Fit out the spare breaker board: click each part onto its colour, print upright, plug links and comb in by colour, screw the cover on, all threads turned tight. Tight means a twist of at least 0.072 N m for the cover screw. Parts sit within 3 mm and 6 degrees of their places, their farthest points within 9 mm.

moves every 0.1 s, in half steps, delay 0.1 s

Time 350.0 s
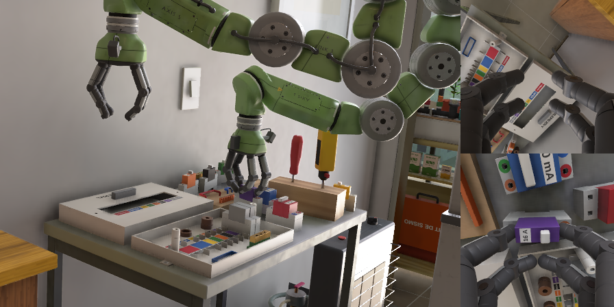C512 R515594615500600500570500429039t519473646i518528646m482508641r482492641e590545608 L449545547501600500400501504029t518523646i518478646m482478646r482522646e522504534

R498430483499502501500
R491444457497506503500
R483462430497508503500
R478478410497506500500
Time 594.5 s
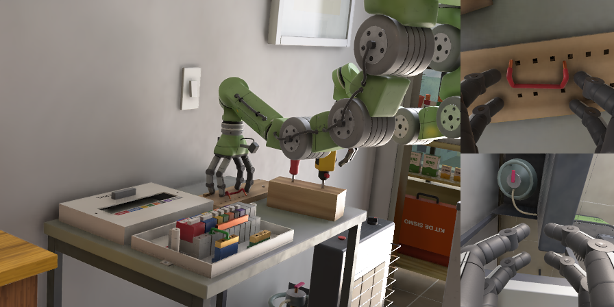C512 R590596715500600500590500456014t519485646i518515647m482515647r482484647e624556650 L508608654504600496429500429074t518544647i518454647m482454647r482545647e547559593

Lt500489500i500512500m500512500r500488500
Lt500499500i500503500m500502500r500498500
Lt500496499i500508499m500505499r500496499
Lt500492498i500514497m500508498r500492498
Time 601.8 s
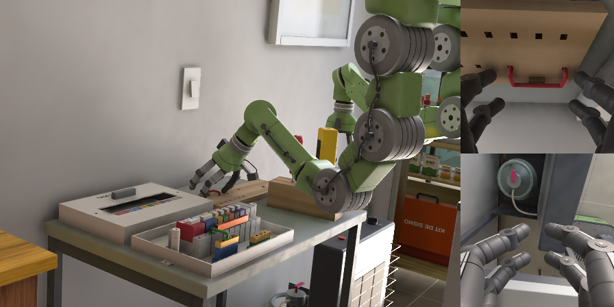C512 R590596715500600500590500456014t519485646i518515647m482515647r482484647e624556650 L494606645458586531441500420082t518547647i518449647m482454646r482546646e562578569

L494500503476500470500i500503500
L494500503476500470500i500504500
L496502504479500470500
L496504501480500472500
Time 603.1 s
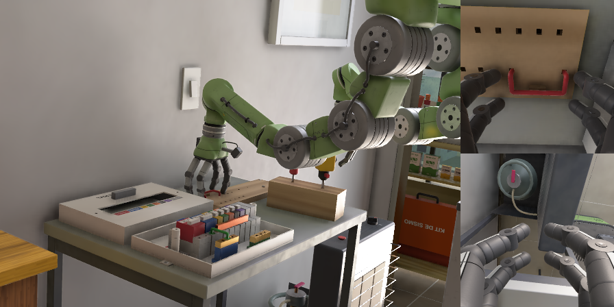C512 R590596715500600500590500456014t519485646i518515647m482515647r482484647e624556650 L493608646496600503440500420078t518547647i518453647m482454646r482546646e544562587

Lt500489500i500512500m500512500r500488500
Lt500489500i500512500m500511500r500489500
Lt500501500i500499500m500505500r500495500
Lt500499500i500502500m500501500r500499500
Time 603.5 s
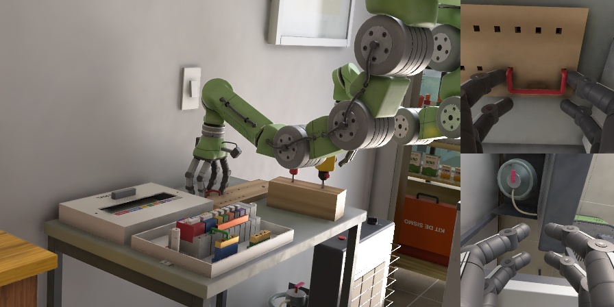C512 R590596715500600500590500456014t519485646i518515647m482515647r482484647e624556650 L492608646496600503440500420062t518538647i518460647m482466646r482534646e544562587

Lt500496499i500508499m500504499r500496499
Lt500490498i500513498m500510498r500491498
Lt500489498i500516498m500512498r500488498
hold
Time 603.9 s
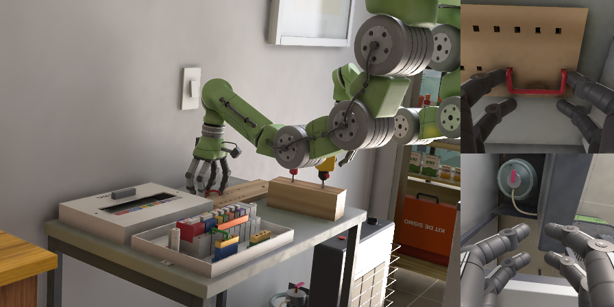C512 R590596715500600500590500456014t519485646i518515647m482515647r482484647e624556650 L492609646496600503441500420061t518537646i518460646m482472645r482528645e544562587

L500500497t500488499i500518498m500507499r500492499
Lt500488498r500496499
Li500517498
hold
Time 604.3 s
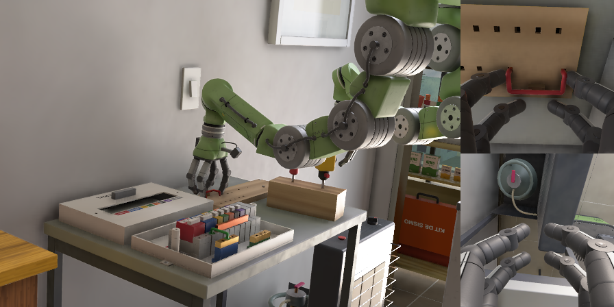C512 R590596715500600500590500456014t519485646i518515647m482515647r482484647e624556650 L492609646496600503441500420060t518536647i518460646m482481644r482519644e544562587

hold
R500494497 L500496497e498490504
R500480497e499482501 L500482497e500476503
R500464497e499466501 L501464499e500462503
R501454499e499456501 L501454499e500454503
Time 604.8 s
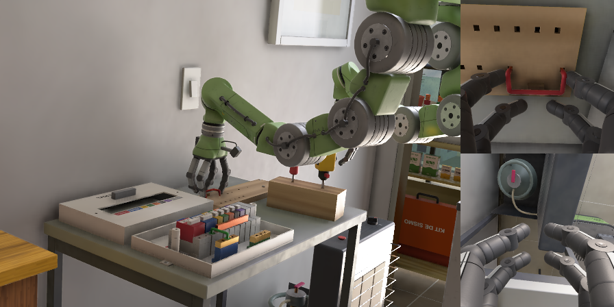C512 R590593715500600500590500456014t519485646i518515647m482515647r482484647e624552650 L492606646496600503441500420060t518536646i518460646m482481644r482519644e544558587

R503456497e499458501 L503456497e499454501
R502466496e499470501 L502466496e497466503
R500482497e499486501 L500484497e497484503
Re496498504
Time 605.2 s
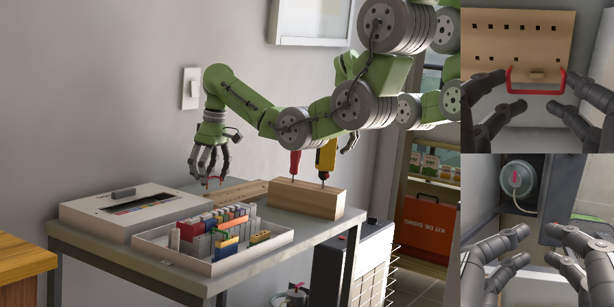C512 R590585715500600500590500456014t519485646i518515647m482515647r482484647e624545650 L492598646496600503441500420060t518536646i518460646m482481644r482519644e544551587

hold
hold
hold
L499488484
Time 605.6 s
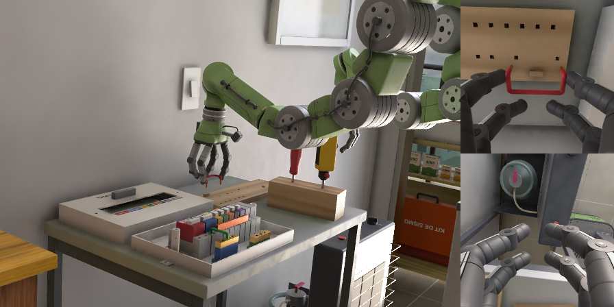C512 R590585715500600500590500456014t519485646i518515647m482515647r482484647e624545650 L492598646496600503440500420060t518536646i518460646m482481644r482519644e544551587

L495478470
L485476447
L479480425500502500500
L474482411
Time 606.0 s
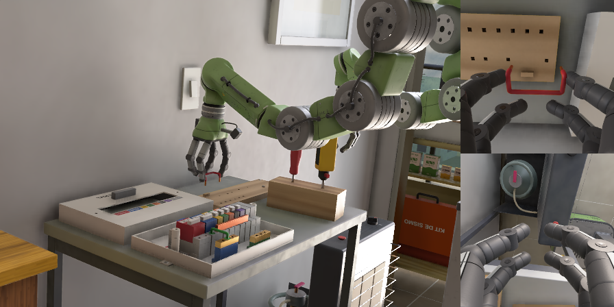C512 R590585715500600500590500456014t519485646i518515647m482515647r482484647e624545650 L490594638496600504440500420060t518536646i518460646m482481644r482519644e544552581

L471484405
L473486401500500500500
L475486399
L479486398499500501500
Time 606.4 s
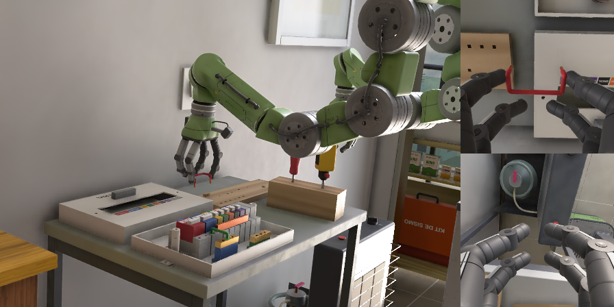C512 R590585715500600500590500456014t519485646i518515647m482515647r482484647e624545650 L484591618496600505440501420060t518536646i518460646m482481644r482519644e545553570

L482488398500502503500
L486492397
L490494396
L493496396500498500500
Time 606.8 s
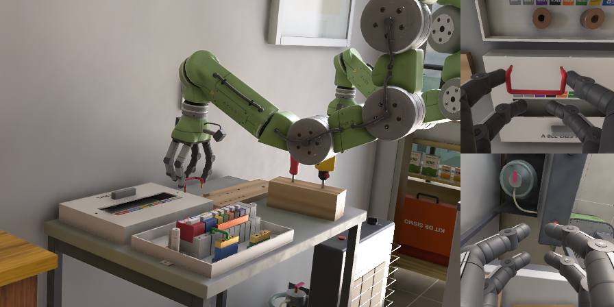C512 R590585715500600500590500456014t519485646i518515647m482515647r482484647e624545650 L480589597494600505439501421060t518536646i518460646m482481644r482519644e549554560

L495498398
L497500398
L500502401499498501500
L500512409
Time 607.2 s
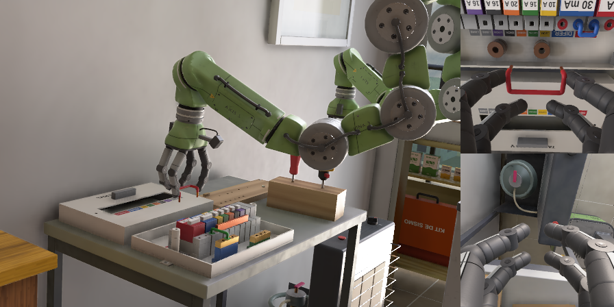C512 R590585715500600500590500456014t519485646i518515647m482515647r482484647e624545650 L479589575494600506440501420060t518536646i518460646m482481644r482519644e553554553

L500522422
L500528449e511508488
L501528475e510508494
L500518492
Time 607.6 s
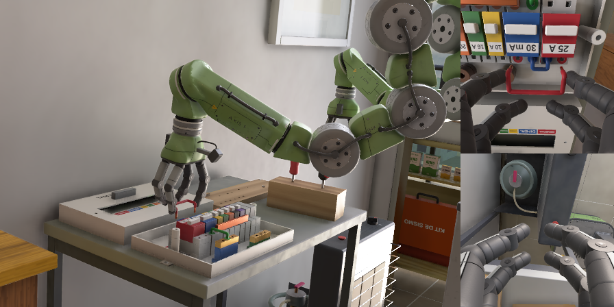C512 R590585715500600500590500456014t519485646i518515647m482515647r482484647e624545650 L479594561494600506440501420060t518536646i518460646m482481644r482519644e556556550

hold
hold
L501498499501500501500
hold
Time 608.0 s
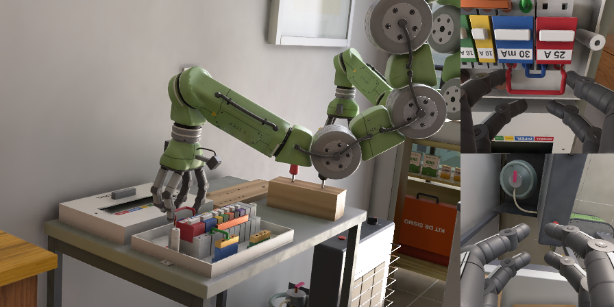C512 R590585715500600500590500456014t519485646i518515647m482515647r482484647e624545650 L479595561493600505440500420060t518536646i518460646m482481644r482519644e556557549

hold
hold
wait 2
L503500500
hold
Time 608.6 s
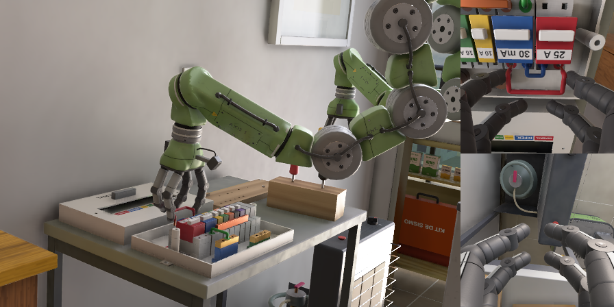C512 R590585715500600500590500456014t519485646i518515647m482515647r482484647e624545650 L479595560493600506440501420060t518536646i518460646m482481644r482519644e556557549

hold
hold
L503500500501500501500
L504502502503500503500
L504504499503500503500
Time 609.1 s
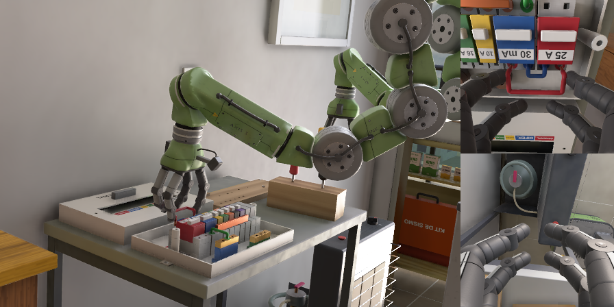C512 R590585715500600500590500456014t519485646i518515647m482515647r482484647e624545650 L479596561492599507440501420060t518536646i518460646m482481644r482519644e557558549

L503504497
L501504499
L500504500
L501504499
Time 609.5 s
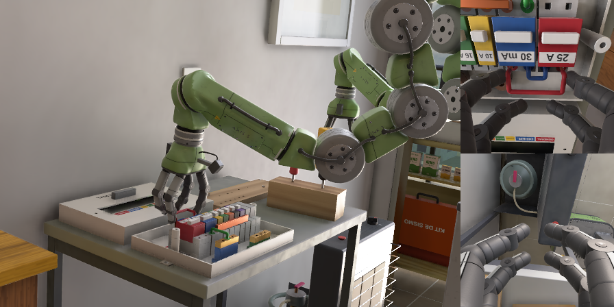C512 R590585715500600500590500456014t519485646i518515647m482515647r482484647e624545650 L479597561492599508440501420060t518536646i518460646m482481644r482519644e557558549

L501506499
L501508499
L503508500
hold
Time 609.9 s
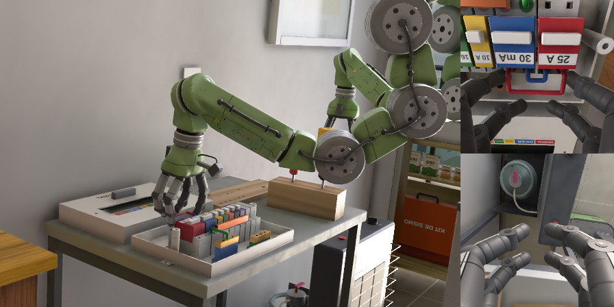C512 R590585715500600500590500456014t519485646i518515647m482515647r482484647e624545650 L479599561491599507440501420059t518536646i518461646m482481644r482519644e558559549

L501502499
hold
hold
L501502499t500492499i500513499
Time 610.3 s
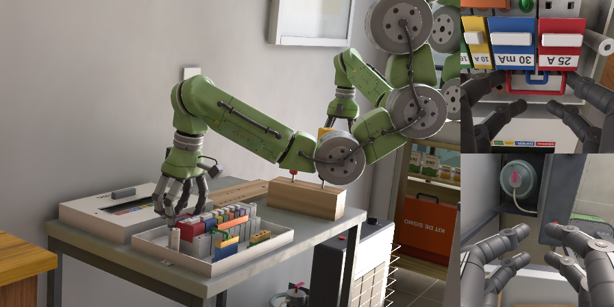C512 R590585715500600500590500456014t519485646i518515647m482515647r482484647e624545650 L479599561492599507440501420059t518536646i518461646m482481644r482519644e558559549

L501504499t500497500i500504500
Lt500501500i500499500m500499500
Lt500501500i500499500m500498500r500502500
Lt500502500i500498500m500497500r500503500
Lt500502500i500498500m500497500r500504500
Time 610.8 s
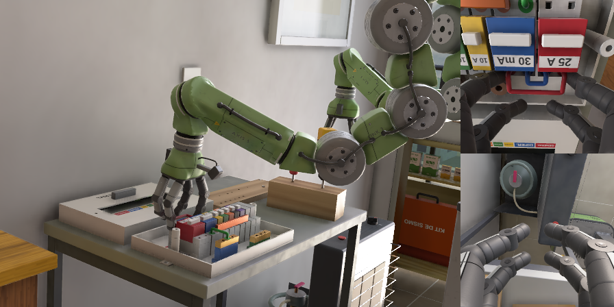C512 R590585715500600500590500456014t519485646i518515647m482515647r482484647e624545650 L479600561492599507440501420063t518538647i518459647m482480644r482519644e558560549

Lt500506500i500495500m500492501r500509501
Lt500509500i500491500m500481502r500520502
Lt500506500i500494500m500479502r500520503
Lt500501500i500498500r500516502
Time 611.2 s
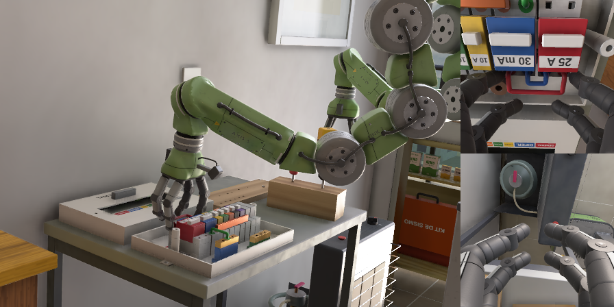C512 R590585715500600500590500456014t519485646i518515647m482515647r482484647e624545650 L479600561492599507440501420076t518545647i518453647m482469646r482532645e558560549

Li500502500
Li500504500m500496500
Lr500502500
hold
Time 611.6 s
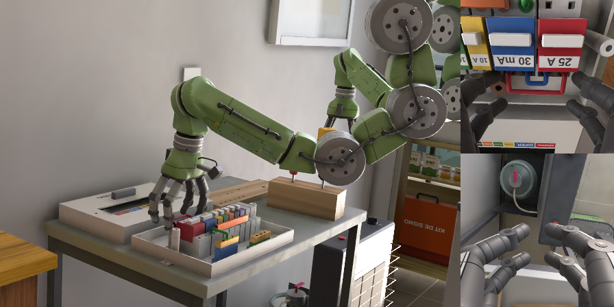C512 R590585715500600500590500456014t519485646i518515647m482515647r482484647e624545650 L479600561492599507440501420074t518545647i518454647m482456646r482544647e558560549

hold
L503488500
L506478500
L506476500
L504482499
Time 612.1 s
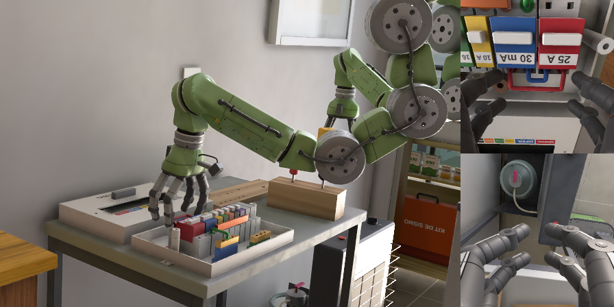C512 R590585715500600500590500456014t519485646i518515647m482515647r482484647e624545650 L480597561491599508440501420074t518545647i518455647m482456646r482544647e558558549

hold
L501496499
hold
hold
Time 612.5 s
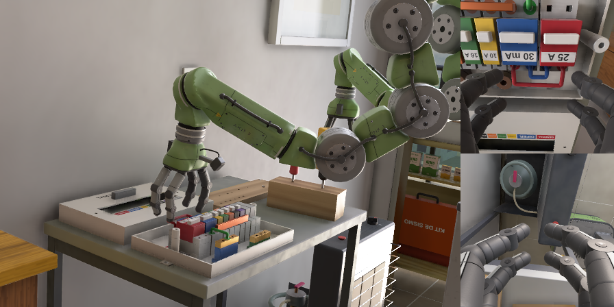C512 R590585715500600500590500456014t519485646i518515647m482515647r482484647e624545650 L480595561492599507440501420074t518545647i518455647m482456646r482544647e558558549

Lt500497500i500503500m500503500r500497500
Lt500492500i500508500m500509500r500492500
Lt500488500i500512500m500512500r500488500
Lt500488500i500512500m500511500r500488500
Lt500497500i500505500m500504500r500495500
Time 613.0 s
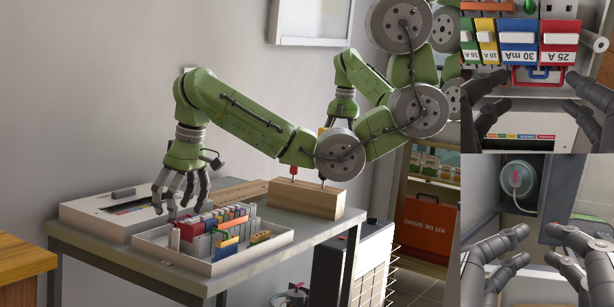C512 R590585715500600500590500456014t519485646i518515647m482515647r482484647e624545650 L480595561492599507440501420053t518534647i518465647m482466646r482534647e558558549

Lt500493498i500510498m500510498r500490498
Lt500499500i500501500m500501500r500499500
Lt500495499i500505499m500505499r500495499
Lt500501501i500499501m500498501r500502501
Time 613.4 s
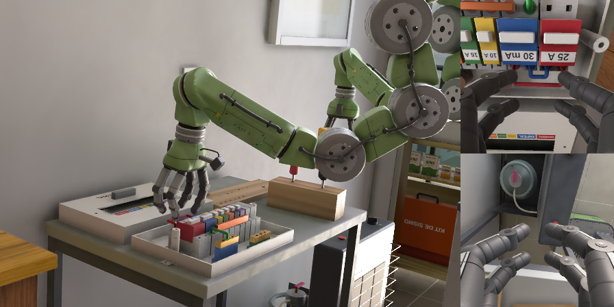C512 R590585715500600500590500456014t519485646i518515647m482515647r482484647e624545650 L480595561492599507440501420044t518530647i518470647m482470646r482530647e558558549

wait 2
L500500500t500502500i500498500m500498500r500502500
L500502500m500498500r500502500
L500504500
L501508499
L504512499
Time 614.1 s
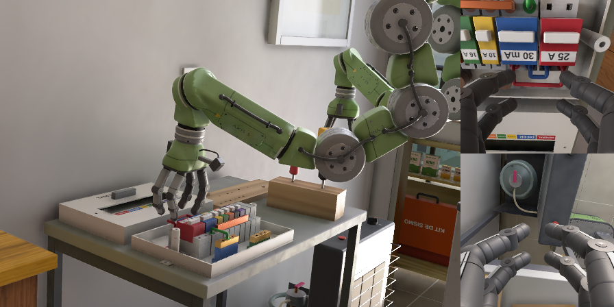C512 R590585715500600500590500456014t519485646i518515647m482515647r482484647e624545650 L479596561491599507440501420047t518532647i518469647m482469646r482531647e558558549

L504514499
L504518499
L506522497
hold
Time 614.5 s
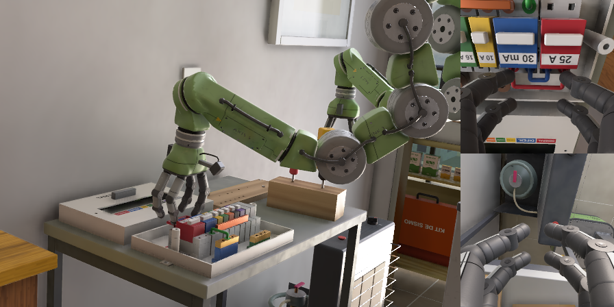C512 R590585715500600500590500456014t519485646i518515647m482515647r482484647e624545650 L480598561491599507440500420047t518531646i518468646m482468646r482532647e558559549

hold
hold
Lt500500501i500500501
Lt501505501i500497501m500496500r500504500
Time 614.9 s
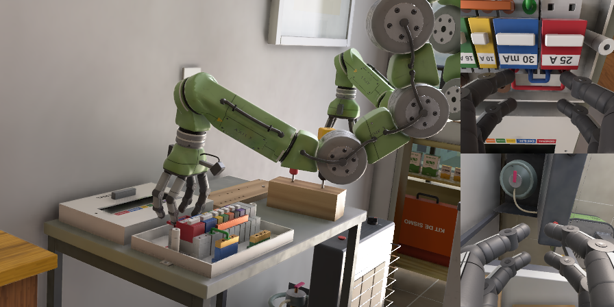C512 R590585715500600500590500456014t519485646i518515647m482515647r482484647e624545650 L480598561491599507440500420048t518531646i518468646m482468646r482532647e558559549

L503506497t501512501i500490501m500491500r500509500
L500492497t501516501i500486501m500489500r500511500
L497482497t500516501i500487501
L499476499t500506500i500495500
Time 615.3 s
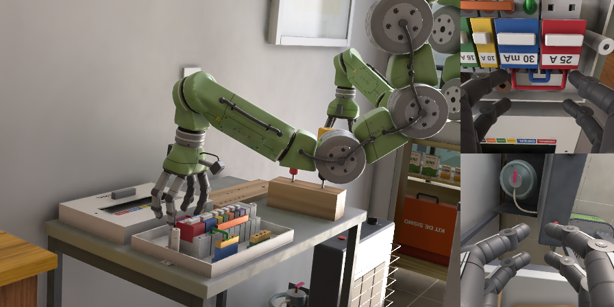C512 R589585715500600500590500456014t519485646i518515647m482515647r482484647e624545650 L479596561492599507440501420073t519546647i518456647m482459646r482541647e557558549

L504484499t499498500i500501500
Lt500495500
hold
hold
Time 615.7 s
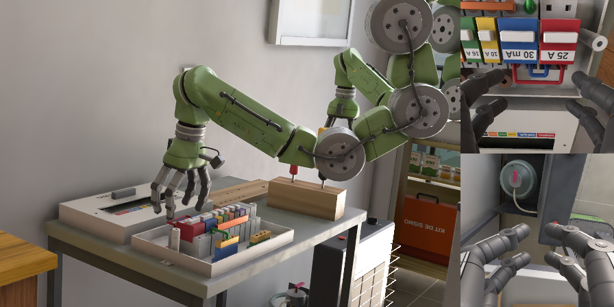C512 R590585715500600500590500456014t519485646i518515647m482515647r482484647e624545650 L480594561491599507440501420071t519544647i518457647m482457646r482543647e557557549

hold
L499484501500498500500t500498500i500503500m500503500r500497500
L495472507500494500500t500492500i500508500m500509500r500492500
L481480527499474499500t500488500i500512500m500512500r500488500
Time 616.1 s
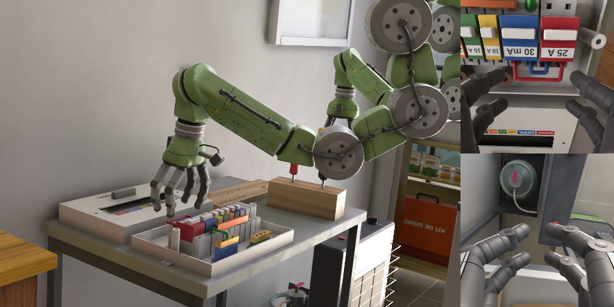C512 R590585715500600500590500456014t519485646i518515647m482515647r482484647e624545650 L479591562491599507442501419066t519541647i518459647m482460646r482540647e556556550

L466500549497454497500t500488500i500512500m500512500r500488500
L452512567497440497500t500488500i500512500m500512500r500488500
L446514575499432496500t500496499i500505499m500505499r500495499
L445512576500428497500t500485495i500521493m500521494r500479494
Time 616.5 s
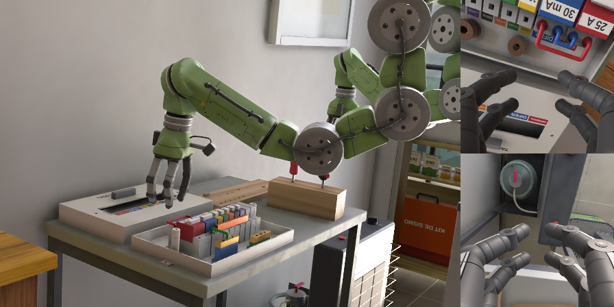C512 R590585715500600500590500456014t519485646i518515647m482515647r482484647e624545650 L470593575493600502479500402038t519527647i518472647m482473646r482527647e544556556

L446510575500428497500t500496500i500504500m500503500r500497500
L446506575502428496500i500502501m500502501r500498501
L445502576502428496500t500492498i500511497m500511497r500489497
L445498576503428497500t500501500i500498501m500498501r500502501
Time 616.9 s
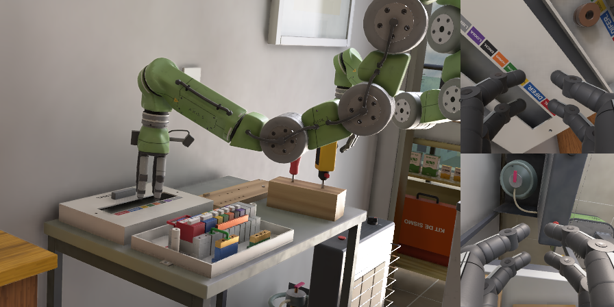C512 R590585715500600500590500456014t519485646i518515647m482515647r482484647e624545650 L458595591497600498532499405025t519521646i518480646m482480645r482520646e529552566

L445496573503428497500
L449496569504434499500t500506502
L456496558504442499500
L469500541503460500500m500498501
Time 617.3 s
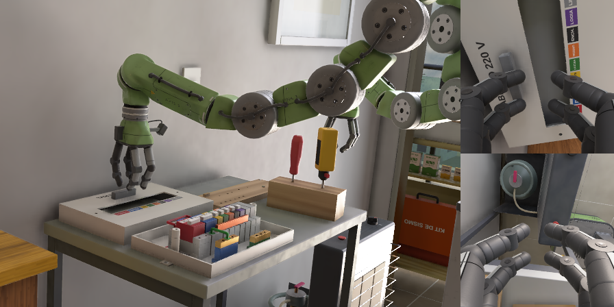C512 R589585715500600500590500456014t519485646i518515647m482515647r482484647e624545650 L447595606501600498572498431028t519522646i518478646m482478646r482522646e516541575

L482504524504476502500
L492506509503488503500
hold
hold
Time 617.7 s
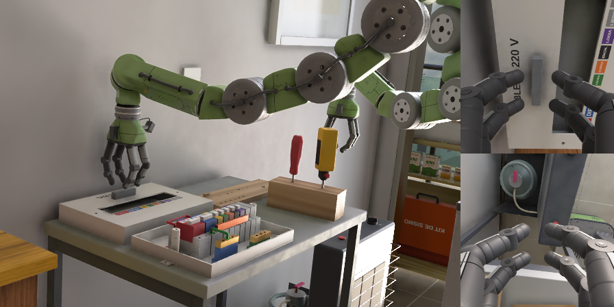C512 R590585715500600500590500456014t519485646i518515647m482515647r482484647e624545650 L444596610500600499580499440029t519523646i518478646m482477647r482522646e514538577

hold
L501510499501500499500
L501522499
L501526499
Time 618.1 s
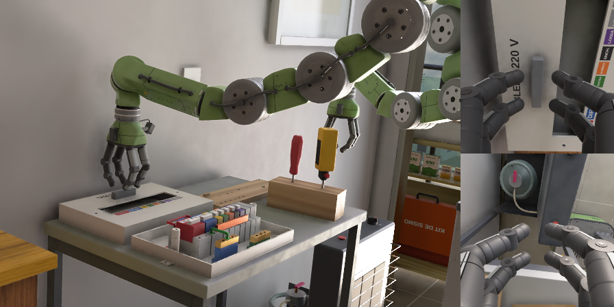C512 R590585715500600500590500456014t519485646i518515647m482515647r482484647e624545650 L444598610501600500580499440029t519523646i518478646m482477647r482522646e513538577

L501524499
L501514499
hold
hold
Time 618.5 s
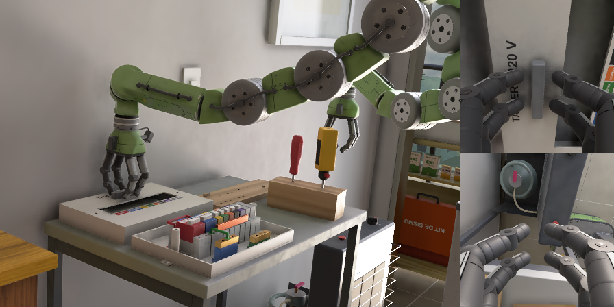C512 R590585715500600500590500456014t519485646i518515647m482515647r482484647e624545650 L443602610501600500580500440029t519523646i518478646m482477647r482522646e513538577

hold
hold
hold
L503498497
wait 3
Lt500496500i500505500m500505500r500496500
hold
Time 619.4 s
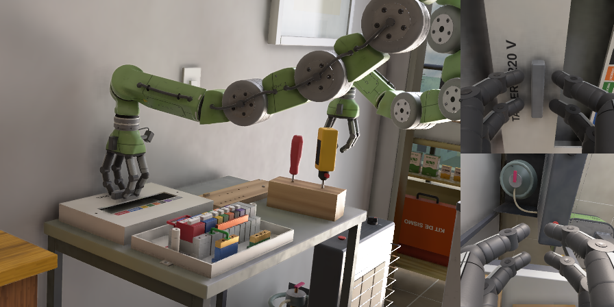C512 R590585715500600500590500456014t519485646i518515647m482515647r482484647e624545650 L443602610501600500580500440029t519523646i518478646m482477647r482522646e513539577

Lt500496500m500505500r500496500
Lt500496500i500505500m500506500r500495500
Lt500496500i500505500m500505500
Lt500496500i500505500m500506500r500496500
